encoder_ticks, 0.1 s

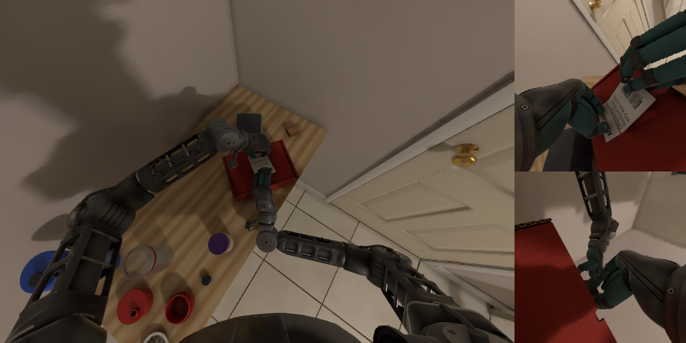R joints 14 27 -75 107 86 79 -101, 442 -46 947, 94 -26 -21, 29 29 91, 17, tips 17 29 125, 21 61 125, 4 62 125, -12 62 122. L joints 56 26 -68 93 66 -58 -20, 530 -30 924, 11 1 -99, -24 97 -2, 21, tips 16 -32 123, 21 -66 125, 4 -69 125, -13 -70 121. Torso joints 462. Base. Camera 218 -4 1521, 38 -3 -93, -7 -100 0
2202,2358,1191,3263,3026,2951,900,17,17,29,125,21,61,125,4,62,125,-12,62,122,2683,2342,1272,3110,2800,1385,1821,21,16,-32,123,21,-66,125,4,-69,125,-13,-70,121,462,0,0,2048

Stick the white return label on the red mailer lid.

2197,2361,1189,3272,3023,2954,895,14,14,32,124,21,62,125,4,61,125,-12,62,122,2678,2344,1269,3109,2796,1389,1820,29,15,-25,124,21,-69,125,4,-68,125,-13,-70,121,462,0,0,2048
